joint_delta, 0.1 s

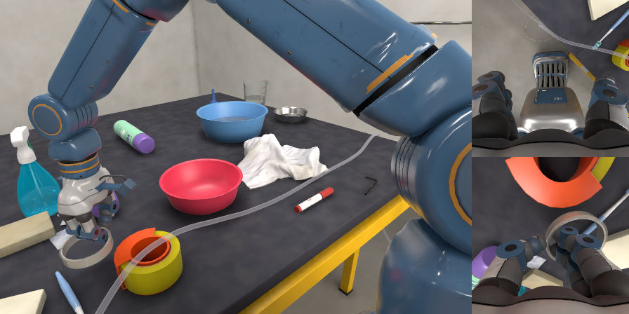R joints 12 42 -10 89 -18 45 -90, 512 -343 85, 0 -1 -100, 10 99 -1, 4, tips 0 -16 115, 14 11 118, -14 10 118. L joints -45 35 -21 94 -7 61 120, 447 -13 257, 0 0 -100, 0 -100 0, 115, tips 0 72 116, 15 -71 117, -15 -71 117. Torso joints 121. Camera 198 57 423, 12 -90 -42, -99 -12 -3

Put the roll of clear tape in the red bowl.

R486461481504519538563496t500507496i501494497m498492495 L500500500501500499500500
